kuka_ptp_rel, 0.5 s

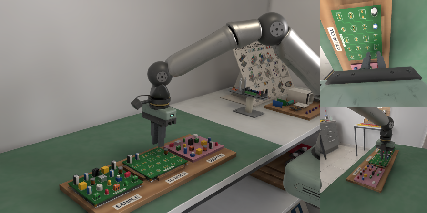R joints -44 42 10 77 -8 62 -35, 435 472 925, 0 0 -100, 100 0 0, 18. Torso joints 477. Camera -306 1200 1397, 67 -67 -32, -70 -72 3

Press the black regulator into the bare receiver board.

PTP_REL {A1 7.18, A2 -10.73, A3 0.49, A4 19.28, A5 0.87, A6 -8.59, A7 -5.15}
